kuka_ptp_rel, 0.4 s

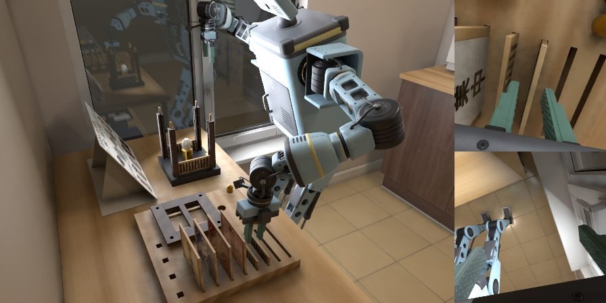R joints 107 93 -59 135 -67 111 -133, 259 -399 346, 0 0 -100, 0 -100 0, 110. L joints 103 85 -111 105 79 -61 -58, 384 510 66, 10 2 -99, -98 -14 -10, 28. Torso joints 476. Base. Camera 673 1187 757, -26 -83 -49, -95 31 -1

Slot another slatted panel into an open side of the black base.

L: PTP_REL {A1 -0.01, A2 -0.05, A3 -0.01, A4 -0.05, A5 -0.01, A6 0.03, A7 0.02}
L: GRIP(2.7)
